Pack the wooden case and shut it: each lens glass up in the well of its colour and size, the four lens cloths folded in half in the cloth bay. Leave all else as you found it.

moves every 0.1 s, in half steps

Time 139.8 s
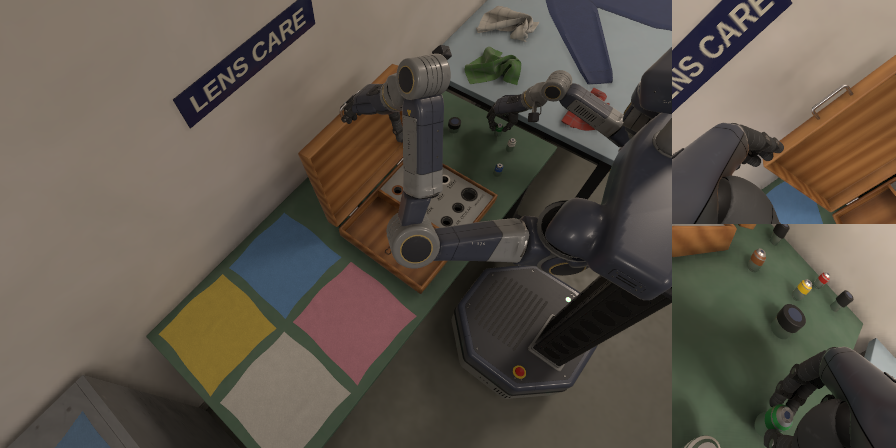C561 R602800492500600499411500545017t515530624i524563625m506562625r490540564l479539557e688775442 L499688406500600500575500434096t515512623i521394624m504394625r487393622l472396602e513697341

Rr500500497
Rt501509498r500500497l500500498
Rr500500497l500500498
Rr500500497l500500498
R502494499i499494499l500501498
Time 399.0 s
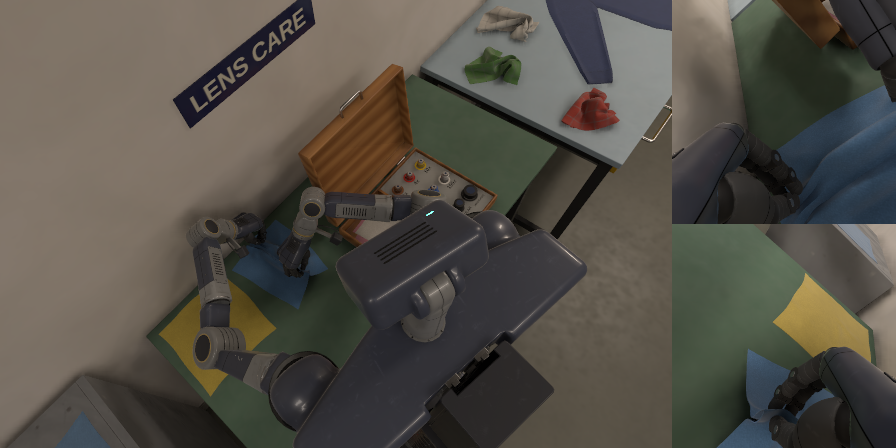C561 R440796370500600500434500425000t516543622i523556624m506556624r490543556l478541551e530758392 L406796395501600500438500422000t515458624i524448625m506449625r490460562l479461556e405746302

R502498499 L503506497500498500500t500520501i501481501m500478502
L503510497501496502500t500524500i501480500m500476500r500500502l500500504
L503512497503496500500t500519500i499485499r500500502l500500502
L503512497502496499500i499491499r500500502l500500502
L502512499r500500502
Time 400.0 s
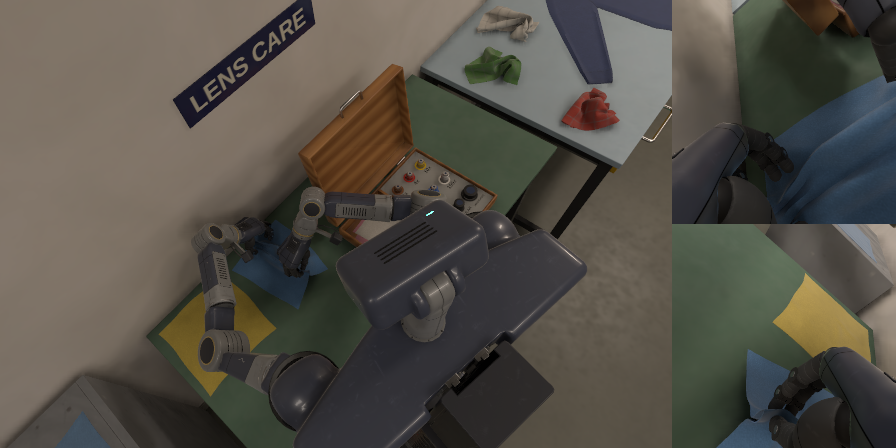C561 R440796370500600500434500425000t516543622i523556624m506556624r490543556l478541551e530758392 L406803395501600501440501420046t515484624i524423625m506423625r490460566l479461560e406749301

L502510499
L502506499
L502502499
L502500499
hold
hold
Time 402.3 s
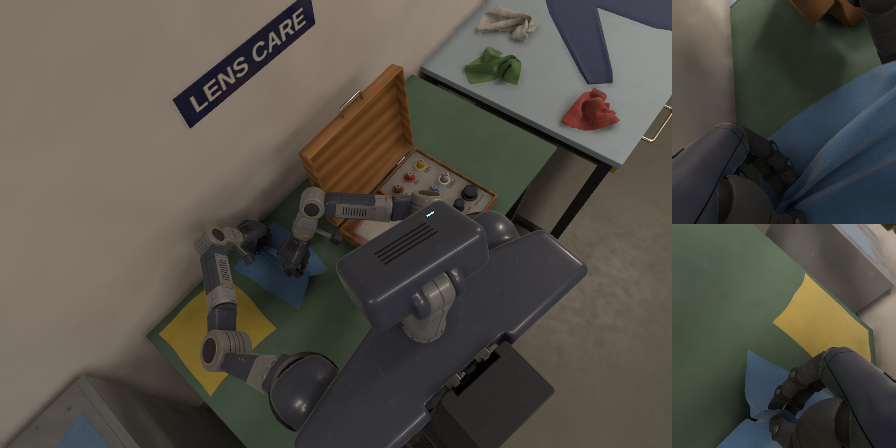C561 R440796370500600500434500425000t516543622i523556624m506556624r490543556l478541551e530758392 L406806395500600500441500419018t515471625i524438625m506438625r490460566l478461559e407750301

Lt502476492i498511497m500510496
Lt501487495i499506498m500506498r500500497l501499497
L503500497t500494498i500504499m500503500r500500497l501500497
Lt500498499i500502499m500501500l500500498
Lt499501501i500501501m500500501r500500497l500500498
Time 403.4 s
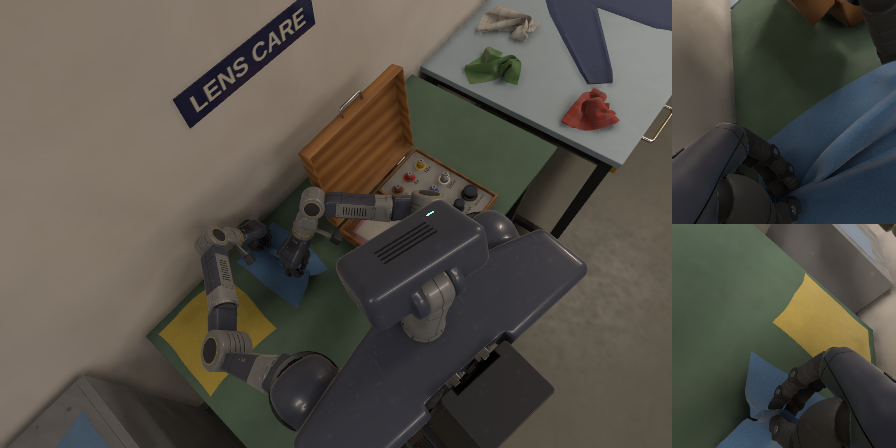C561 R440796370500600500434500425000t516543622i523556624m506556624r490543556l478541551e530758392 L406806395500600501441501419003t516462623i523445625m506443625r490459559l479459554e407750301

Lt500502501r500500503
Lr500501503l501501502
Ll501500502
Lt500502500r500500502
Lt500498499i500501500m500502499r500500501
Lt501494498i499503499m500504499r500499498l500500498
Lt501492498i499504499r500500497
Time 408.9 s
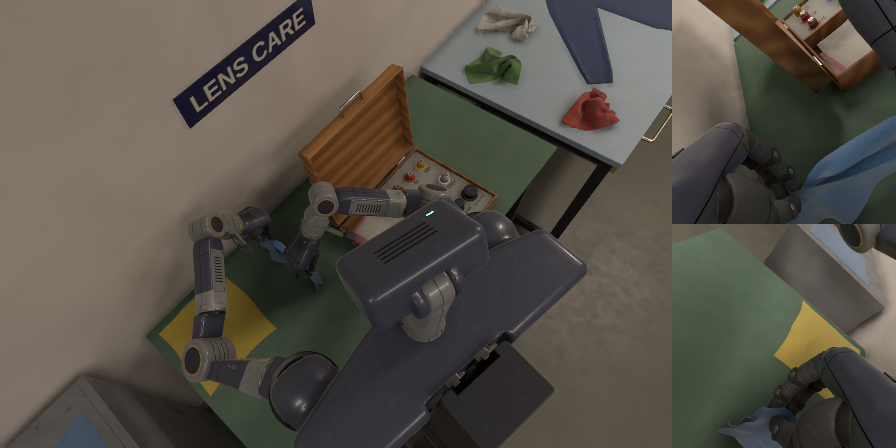C561 R450778361500600500434500425000t516543622i523556624m506556624r490543556l478541551e534756395 L417778388500600501436500423000t516461624i523446625m507446625r490457556l478458551e401743296

R539488474500500500500 L540488476500504500500
R541490475 L541490477
R544492478 L544492480
R543494479 L545494479
R543498479 L545498479500502500500e501506492
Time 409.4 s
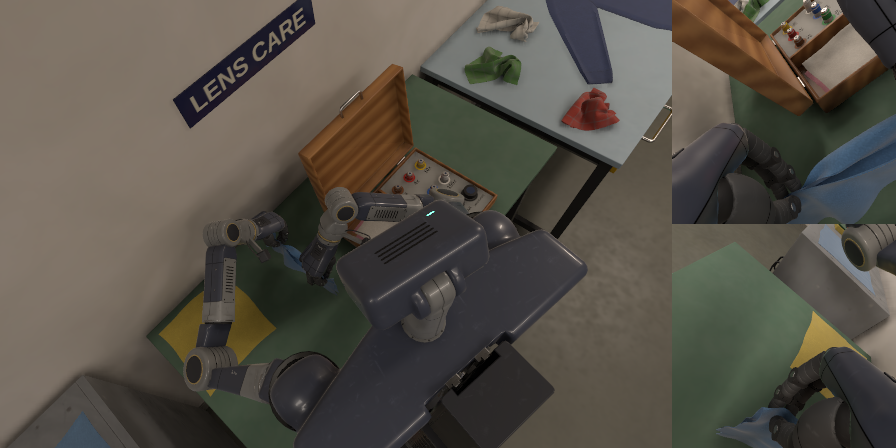C561 R461776355499600500434500425000t516543622i523556624m506556624r490543556l478541551e541760393 L428776383500600501435501424000t516461624i523446625m507446625r490457556l478458551e401747292

R545500479 L545500482
R545500482 L547498483
R545498482 L547498481
R547498481e533510490 L547500481
R545500479 L545500482
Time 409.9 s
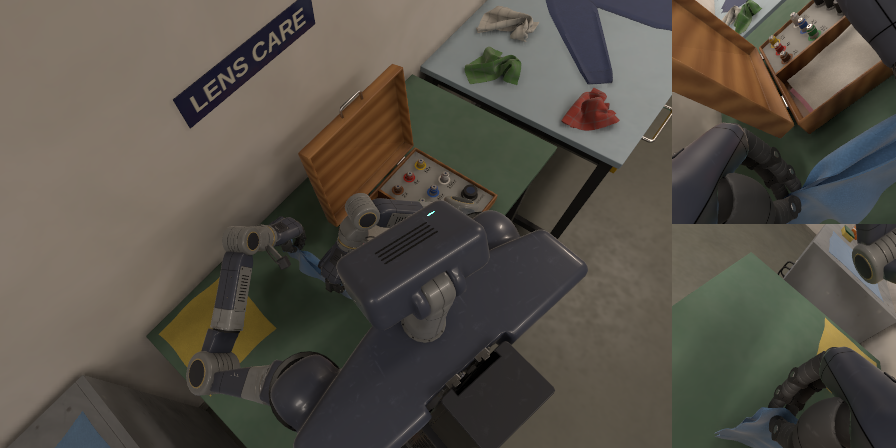C561 R473776349500600500434500425000t516543622i523556624m506556624r490543556l478541551e550764389 L440776378500600501434501424000t516461624i523446625m507446625r490457556l478458551e402749289

R545500482 L545498482499502498500
R545500485 L547500483
R545500488 L546500486e502500506
R545500490 L544500493
R544500496 L544500499
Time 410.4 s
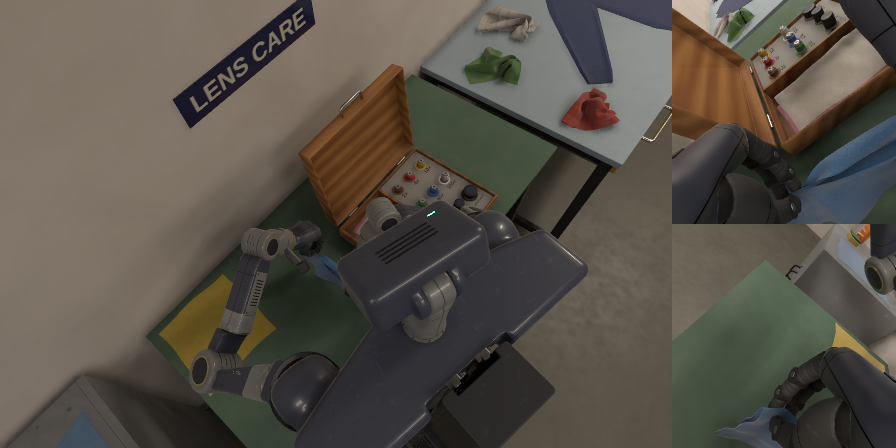C561 R485776346499600500433500425000t516543622i523556624m506556624r490543556l478541551e560768383 L452776375500600500434500425000t516461624i523446625m507446625r490457556l478458551e403750290

R542500503 L545500503
R543500510 L543498510
R542500514 L542500514
R539500517 L539500517501500502500
R534502515 L534500515
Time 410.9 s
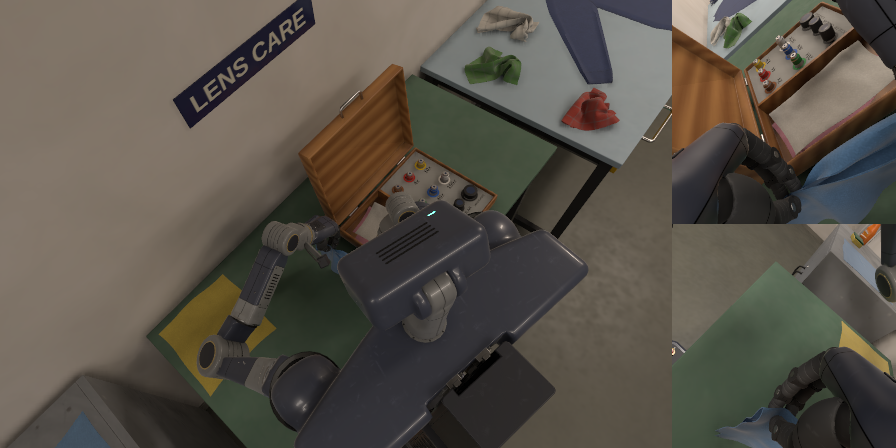C561 R496776350500600500434500425000t516543622i523556624m506556624r490543556l478541551e571770375 L464776378500600500434500425000t516461624i523446625m507446625r490457556l478458551e406750298

R530500513 L529500515
R525500513e529492494 L525498513
R519500510e528484502 L519498510
R514500507e524484506 L514500507
R511500504e521484509 L510500502
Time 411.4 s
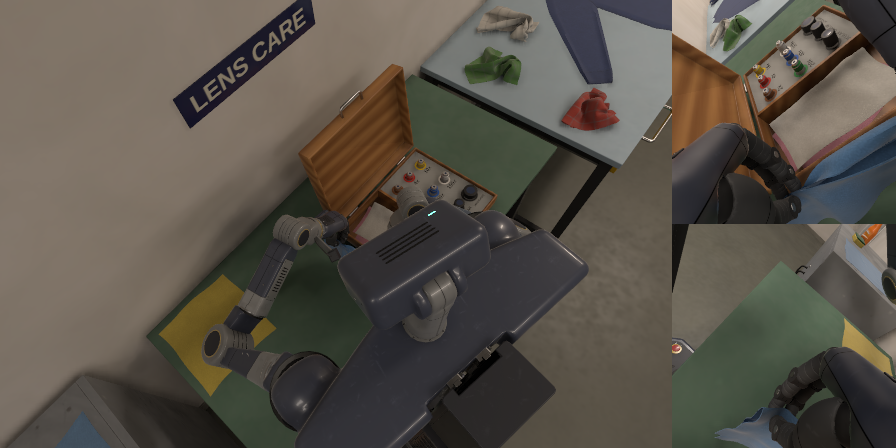C561 R502776353500600500434500425000t516543622i523556624m506556624r490543556l478541551e579768373 L469777382500600501434500425000t516461624i523446625m507446625r490457556l478458551e408750303

Re515488508 L507500499
R502500499
hold
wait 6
R502500499 L502500499
R503502500 L501502502
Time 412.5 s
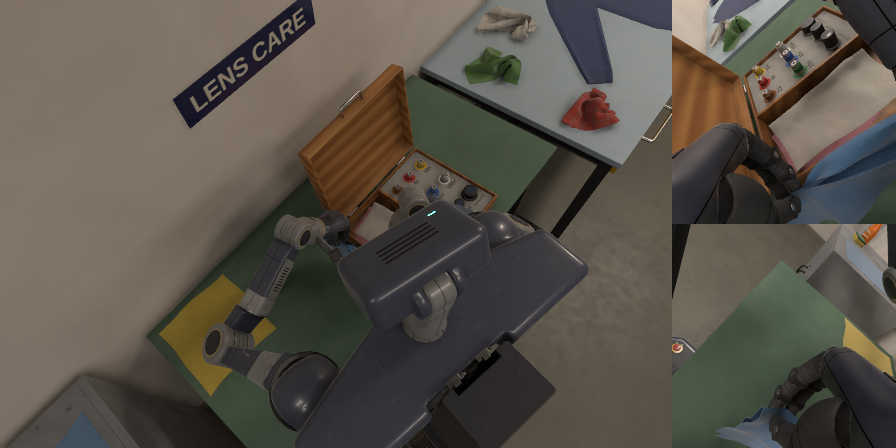C561 R502777353500600500434500425000t516543622i523556624m506556624r490543556l478541551e581766374 L470777382500600501434501425000t516461624i523446625m507446625r490457556l478458551e408750304

R507506505 L505506506
R511510509 L511510509
R513512512 L513512512498500501500
R515512514 L516512515
R517512517 L516510518500500500500
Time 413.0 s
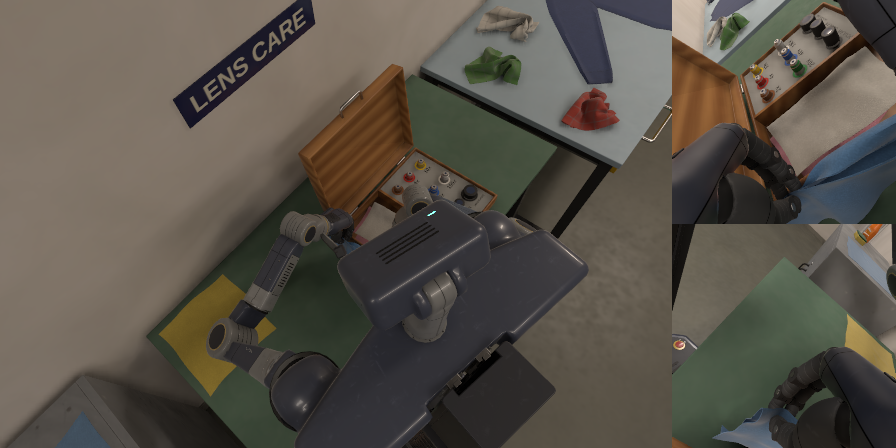C561 R505779357500600500434500425000t516543622i523556624m506556624r490543556l478541551e585766370 L472780385499600500434499425000t516461624i523446625m507446625r490457556l478458551e410750307

R518510521 L519510518e510494521
R518508521 L520506520
R520506520 L521504521
R521504521 L521504521
R521504521e525480502 L521504521
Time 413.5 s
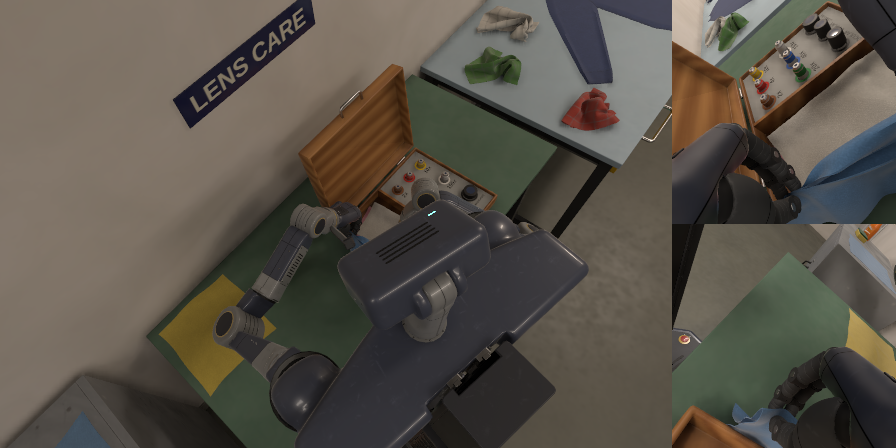C561 R510782363500600500434500425000t516543622i523556624m506556624r490543556l478541551e590765366 L478782391500600500434499425000t516461624i523446625m507446625r490457556l478458551e414748313

R520504520e532468509 L518504521
R521504521e527474503 L518504521
R520506520 L520504520
R520506520 L520506520
R520508520 L520508520
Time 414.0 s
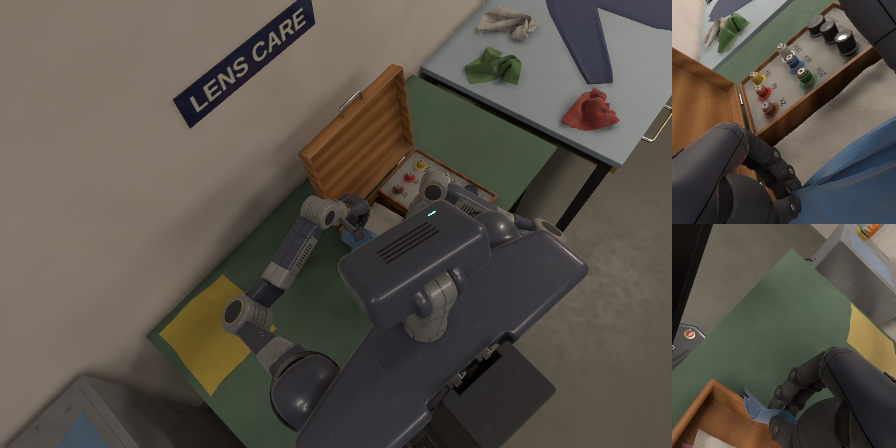C561 R515783369500600500434500425000t516543622i523556624m506556624r490543556l478541551e596760365 L483783397500600500434499425000t516461624i523446625m507446625r490457556l478458551e419747319

R520510520 L519510518
R519514518 L519512518
R517516517 L517514517
R514516517e516482500 L516516515
R516516515e522470507 L516516515
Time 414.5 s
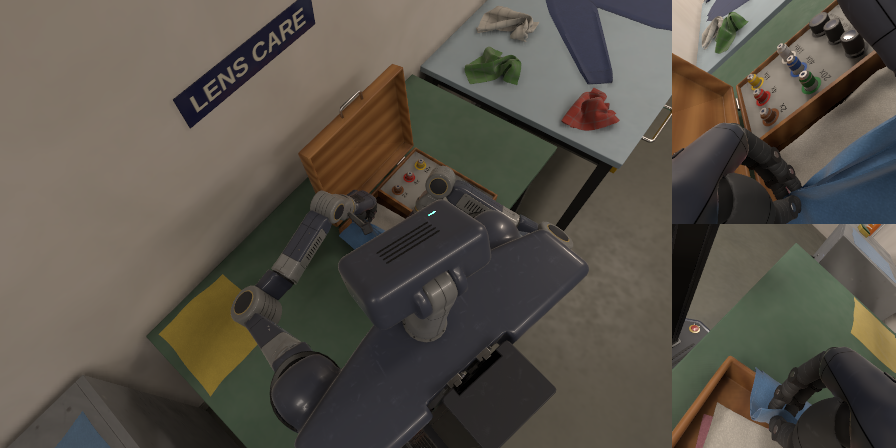C561 R521787375500600500434500425000t516543622i523556624m506556624r490543556l478541551e599758362 L488787403500600499434499425000t516461624i523446625m507446625r490457556l478458551e424747324

R516518515e517480501 L514518517
R516518515e509494495 L516518515
R515516514 L515516514
R512516511 L511514509
R508512506 L508512506
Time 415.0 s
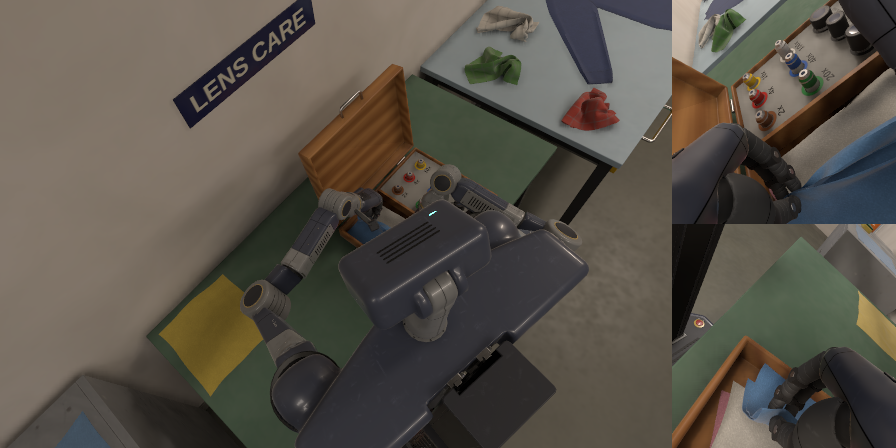C561 R525792379500600500434500425000t516543622i523556624m506555624r490543556l478541551e602755361 L492792408500600499434499425000t516461624i523446625m507446625r490457556l478458551e429748327

R505510506 L505510506
R504506505 L505506503
R503504500 L504502502
R502500499
hold
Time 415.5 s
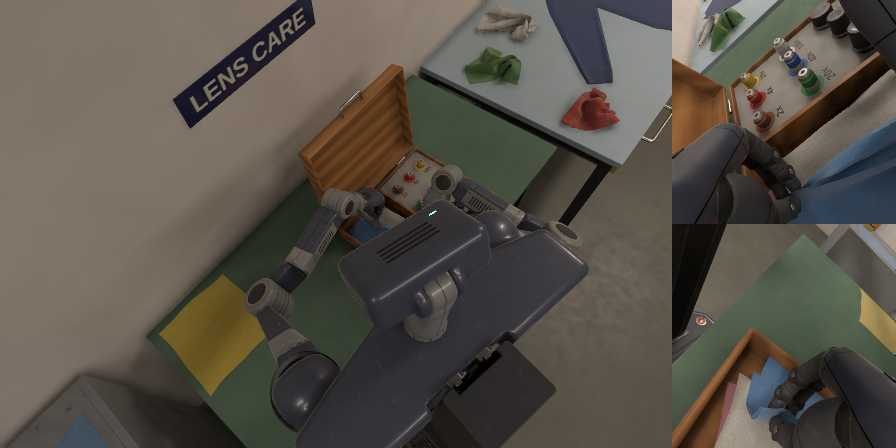C561 R526794381500600500434500425000t516543622i523556624m506555624r490543556l478541551e602755360 L494794409500600500434500425000t516461624i523446625m507446625r490457556l478458551e431748328

hold
hold
R502500499 L502500499
R503502500 L503502500
R507506502 L505506503
R510508505 L508508503
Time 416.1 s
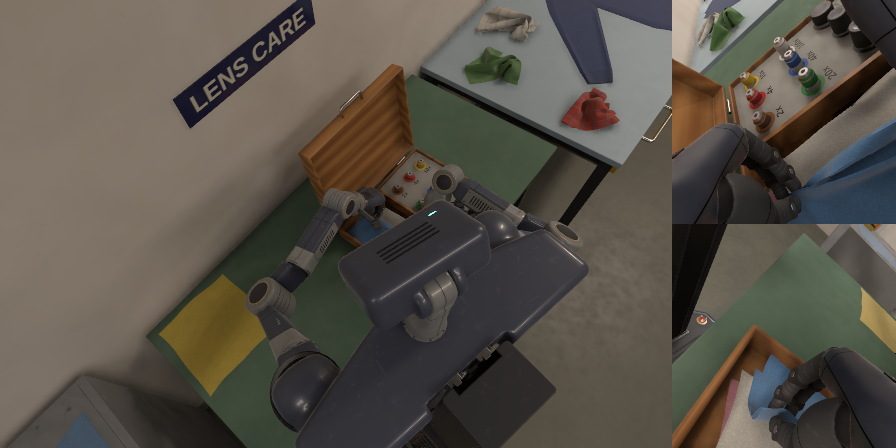C561 R527795382500600500434500425000t516543622i523556624m506556624r490543556l478541551e602755360 L494795410500600500434500425000t516461624i523446625m507446625r490457556l478458551e431748328

R509508508 L511508506
R509510508 L512508508
R511510506 L512508508e511494509
R511506506 L509506508e509494508
R509504508 L508504506e511496506
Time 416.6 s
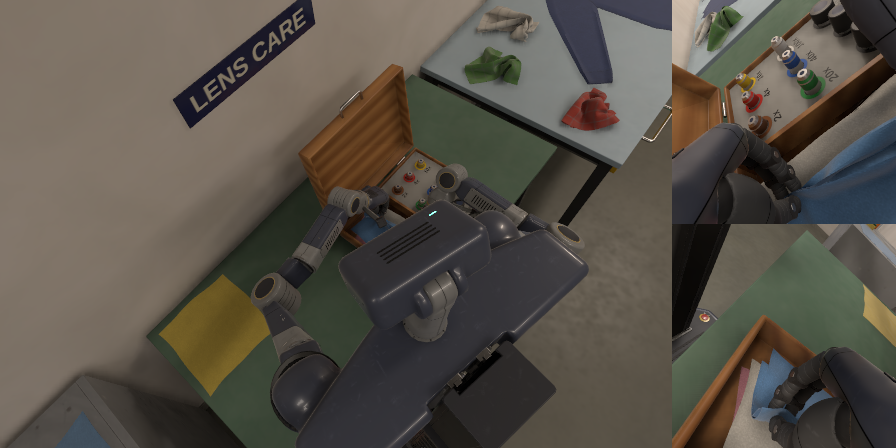C561 R530798384500600500434500425000t516543622i523556624m506556624r490543556l478541551e603755359 L497798413500600500434499425000t516461624i523446625m507446625r490457556l478458551e435747331

R508504506 L508502503502500499500
R505504503 L505502503
R504502502 L504502502
R503500500 L504500502
R503500500 L503500500
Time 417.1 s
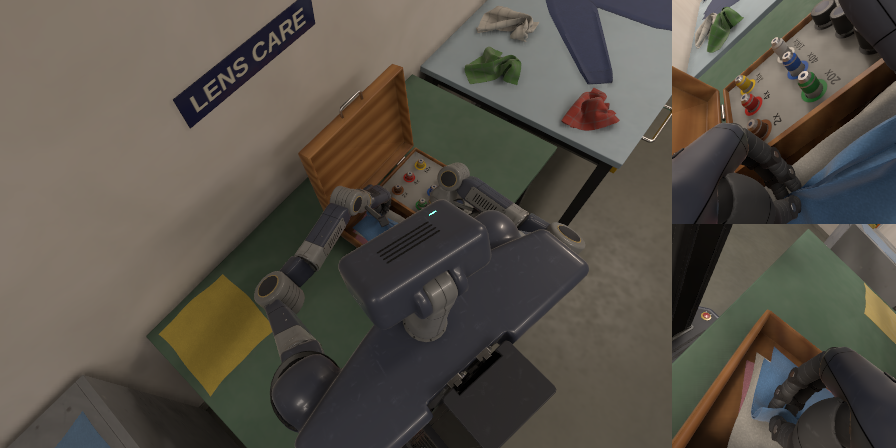C561 R531799386500600500434500425000t516543622i523556624m506556624r490543556l478541551e603755359 L499799414500600500434500425000t516461624i523446625m507446625r490457556l478458551e437747332

hold
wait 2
Rt500502500i500499500m500500499l500500501 Lt500493497i499504498m499503498r500500501
Rt500494501i500505500m500505500r500499502l501500503 Lt500502500i500496500m500495500r500501502l501502502
Rt499485502i500510501m500511501r500498505l501498507 Lt499512500i500487500m500487500r500502505l500501504
Rt499483502i500512501m500512502r500498509l501499504 Lt499515501i500485501m500485501r500502508l501502505
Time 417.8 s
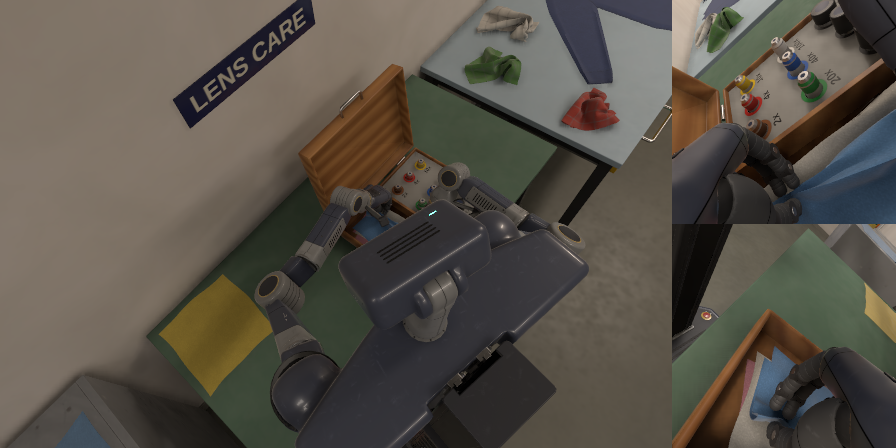C561 R531799386500600500434500425015t515534624i523563625m506563624r490541560l479540556e603755359 L499799414500600500434500425014t515467624i523438625m507438625r490459560l478460554e437747332

Li500488500l500501504
Rl500500502 Lt500506500m500495500r500500504l500500502
Rr500500502 Lr500500502l500500502
hold
Rl500500502 Ll501501502
hold
hold
Rl501499500
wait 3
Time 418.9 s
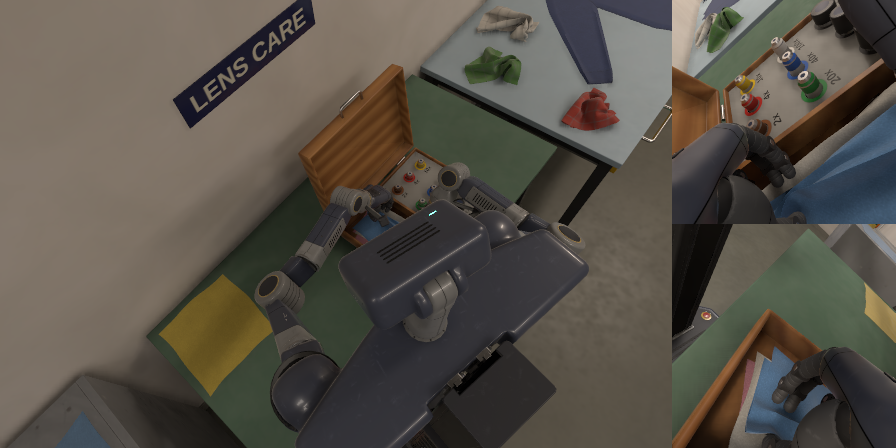C561 R531799386500600500434500425029t515525624i523569625m506568625r490540566l479539559e603755359 L499799414500600500434500425031t515476624i523430625m507430625r490460566l479461559e437747332

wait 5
R500494497 L500494497
R500490497 L500490497
R500486497 L500484497
R499482496 L500480497
R499474496 L500474497
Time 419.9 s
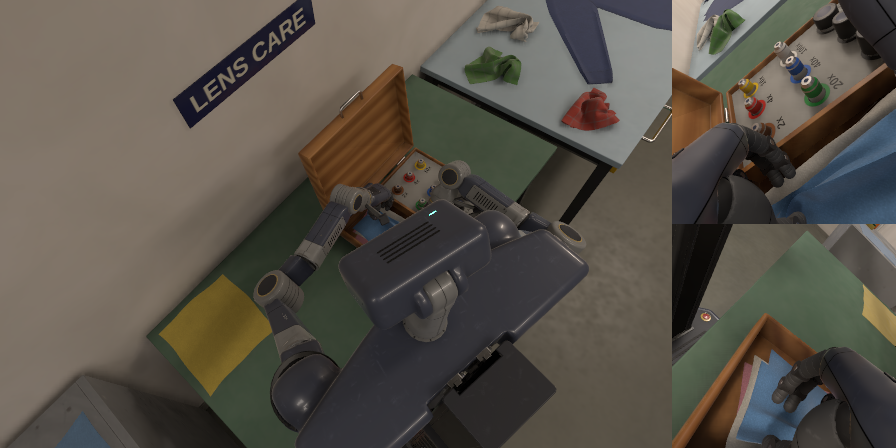C561 R532796386500600500434500425029t515525624i523569625m506568625r490540566l479539559e603754359 L499796414500600500434500425031t515476624i523430625m507430625r490460566l479461559e436746332

R497468497 L498468494
R495464494 L493462492
R492460488 L491458489
R488456484 L488456484
R486456481e501484520 L486456481e477482498
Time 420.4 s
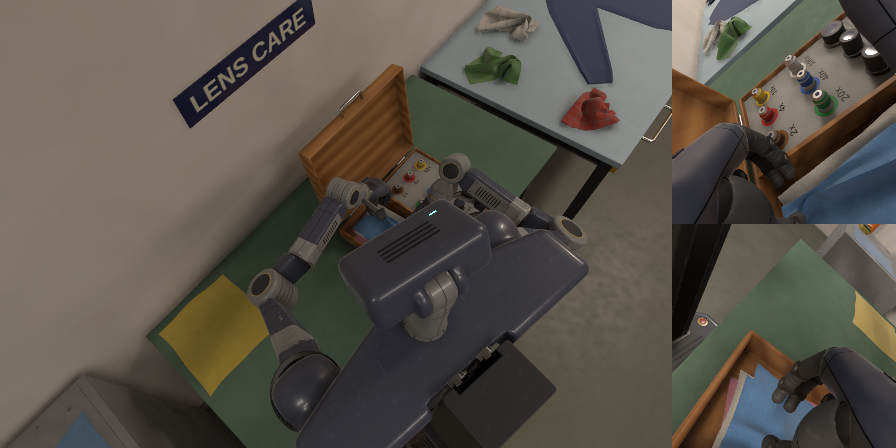C561 R530786384500600500434500425029t515525624i523569625m506568625r490540566l479539559e604752362 L497786412500600500434500425031t515476624i523430625m507430625r490460566l479461559e433743332

R479464476 L480462477
R475472471 L476470473
R470480468 L471480467
R467486465 L467486462
R464490462 L466490461
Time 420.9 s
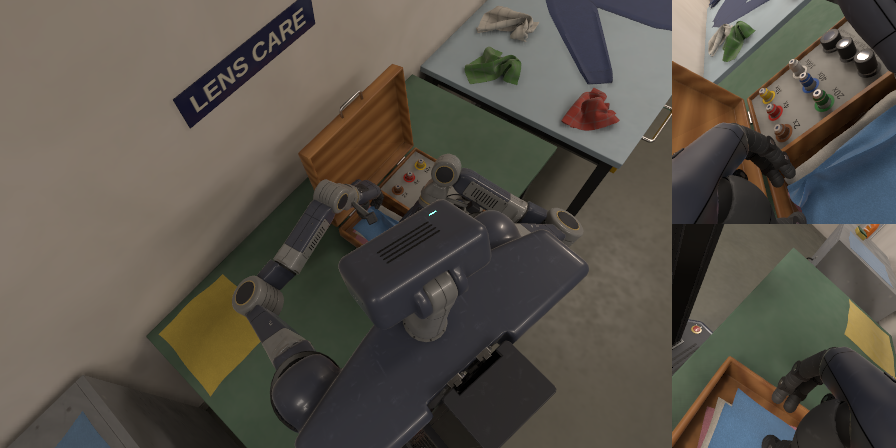C561 R523779377500600500434500425029t515525624i523569625m506568625r490540566l479539559e602751367 L490779405500600501434501425031t515476624i523430625m507430625r490460566l479461559e424743327

R464490462 L466492461498500501500
R464490462 L466492461e469504471
R466492464 L469492464e469502471
R471494470 L472494468
R476494476 L478494474
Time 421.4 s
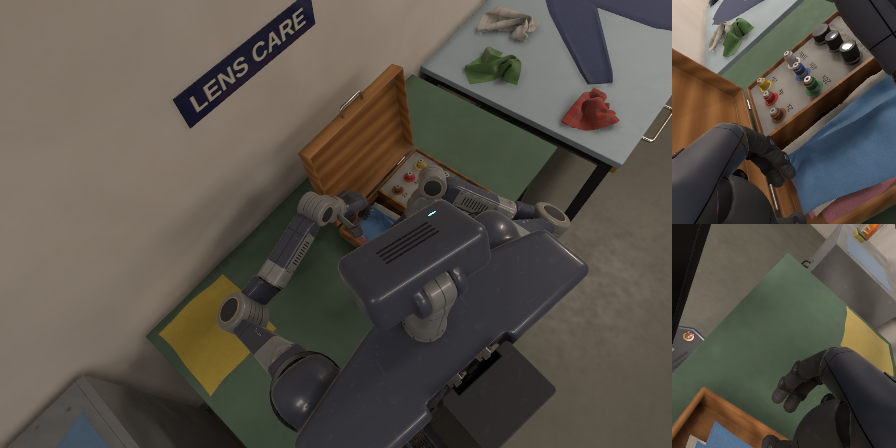C561 R513777368500600500434500425029t515525624i523569625m506568625r490540566l479539559e597753373 L482777396500600500434500425031t515476624i523430625m507430625r490460566l479461559e416745319

R484496482500500500500 L484494482
R491498487 L491496487
R496498493
L499498496
hold
hold
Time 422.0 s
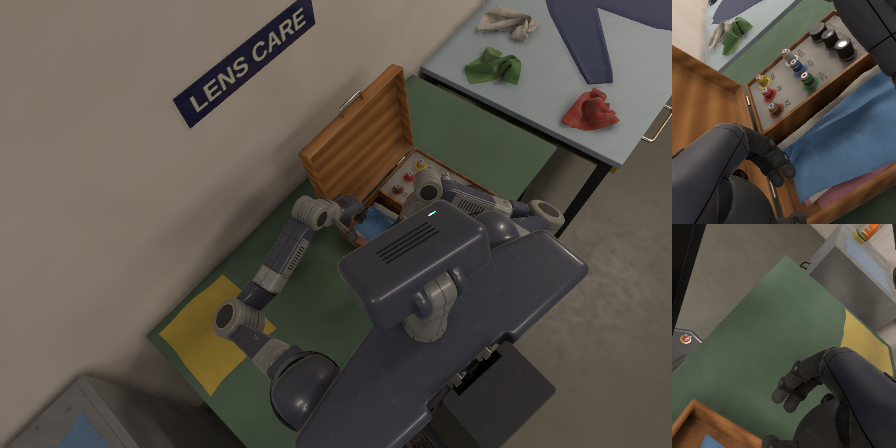C561 R511776365500600500434500425029t515525624i523569625m506568625r490540566l479539559e595754375 L479776393500600500434500425031t515476624i523430625m507430625r490460566l479461559e414745316

R493498492t500492500i500508500m500508500 L493500492t500508500i500492500m500492500
R485498486t500491500m500509500e490496516 L485500486
R474500480i500507500 L474500480
R466500474m500503500 L466498474
R456498464 L456498464
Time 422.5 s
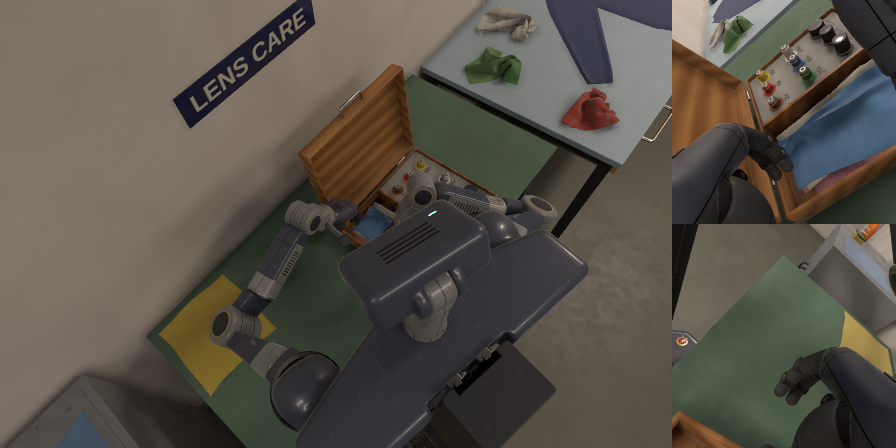C561 R506777362500600500434500425046t515517624i523577626m506577625r490540566l479539559e591754379 L474776390500600500434500425046t515484624i523422625m507422625r490460566l479461559e412747312

R446498457 L446500457e471510446
R435500450 L435500450e468510435
R429500445 L429500445e472514429
R424500446 L424502446e477514427
R423500451 L423502451e482510431
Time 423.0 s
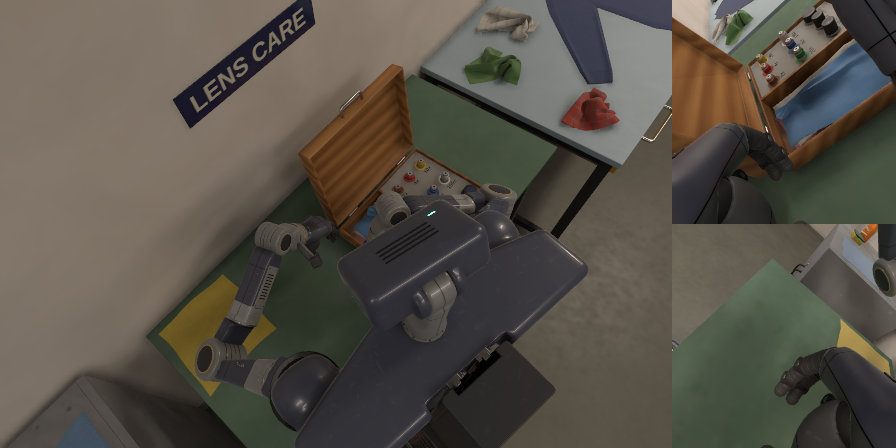C561 R488777349501600500434501425046t515516624i523578626m506577625r490540566l479539559e569756392 L456777377500600501434500425047t515484624i523422625m507422625r490460566l479461559e404751294

R421502455 L421504455499500498500e486508435
R419504459500502503500 L421504460
R418506463 L419506464500502500500
R416508467 L420506469
R416508470500502503500 L418508470500502500500
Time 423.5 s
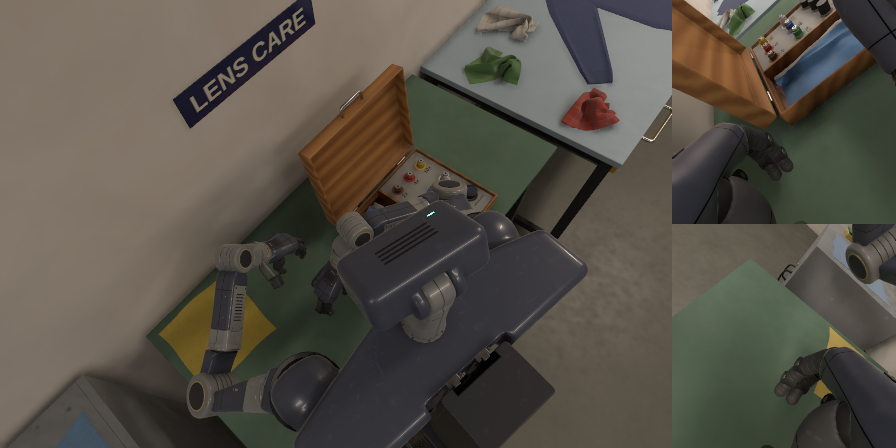C561 R465778338500600500433500425046t515516624i523578626m506577625r490540566l479539559e541755397 L434778367501600501433501426047t515484624i523422625m507422625r490460566l479461559e402753278

R416508470e417484496 L417508471e492492467
R415508473501504502500 L417508471498502501500
R415506473 L417506471
R414506471 L417506471500502500500
R415508473500502503500 L417508471
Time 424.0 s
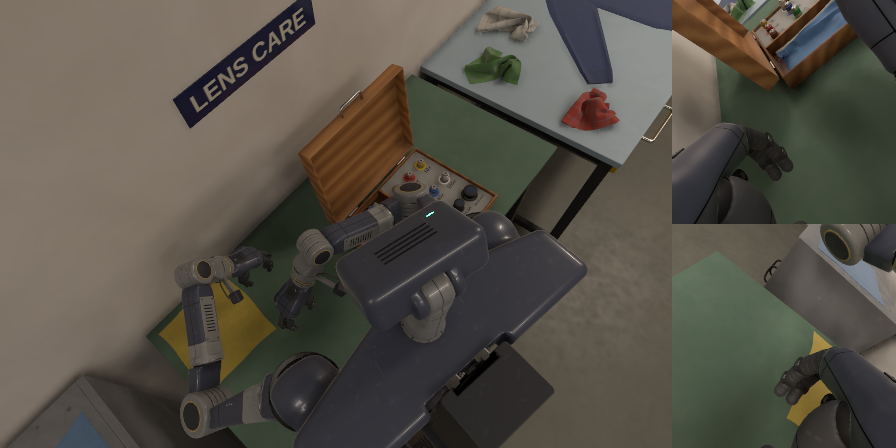C561 R441780330501600500432501427046t515516624i523578626m506577625r490540566l479539559e517751393 L410781359501600501432501427047t515484624i523422625m507422625r490460566l479461559e401751270

R415508473e431480472 L417508471e490482488
R414508474500502503500e433476468 L418506473500502500500
R414506474e433476463 L418506473
R417508474498502501500 L418508473
R417510477 L421512473500502503500
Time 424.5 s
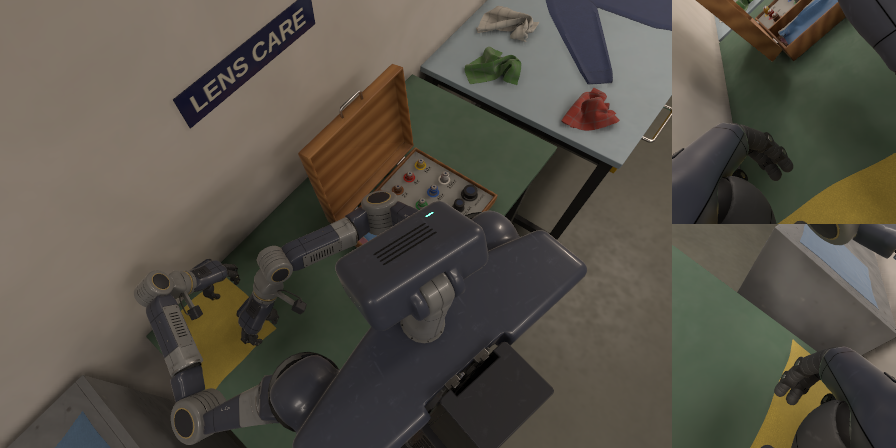C561 R418783321500600499431500428046t515516624i523578626m506577625r490540566l479539559e498745383 L387783352502600501431502428047t515484624i523422625m507422625r490460566l479461559e398747268

R419514477500502503500 L424514476
R429520482 L432520480
R437526488500502503500 L442526485
R448530495 L451530489
R459530499 L459530493
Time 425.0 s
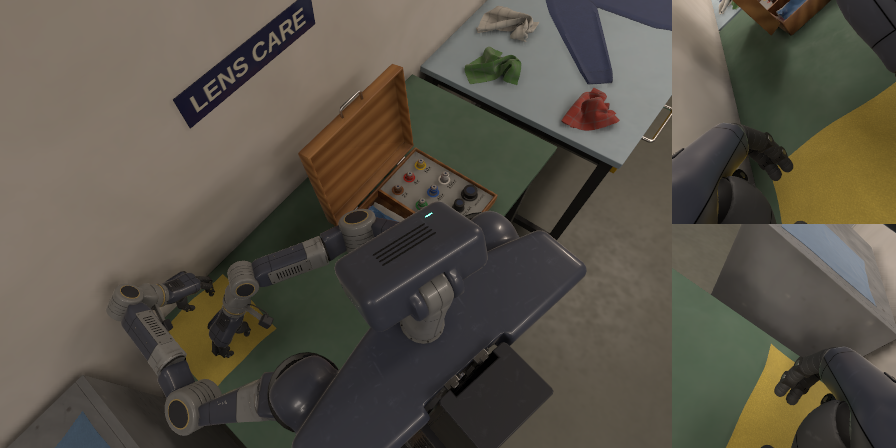C561 R398790316500600499430500428046t515516624i523578626m506577625r490540566l479539559e486742368 L368790347501600501430501428047t515484624i523422625m507422625r490460566l479461559e396743273

R469526501 L469526495
R475520498 L478520496
R483514499 L483512496
R492508499 L489508496
R497502500
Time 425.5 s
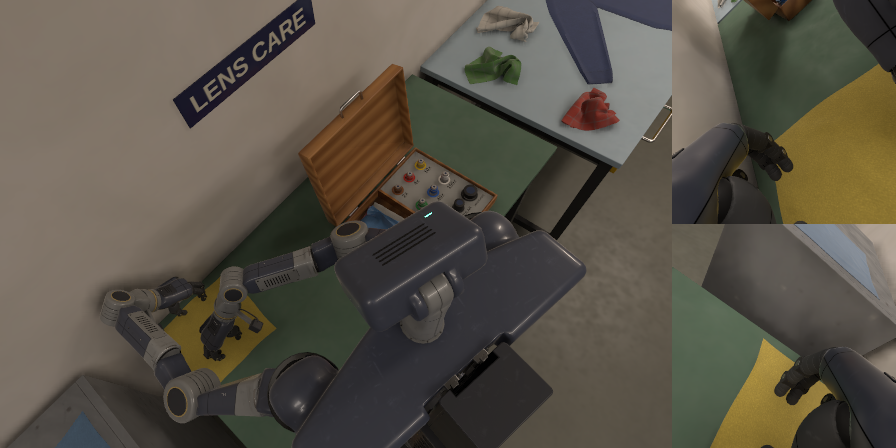C561 R392795316500600499430499429046t515516624i523578626m506577625r490540566l479539559e482741360 L361796346501600501430501428047t515484624i523422625m507422625r490460566l479461559e395741278

hold
L504498499500500500500
L504498499
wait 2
R506500500
R507498502 L506496500
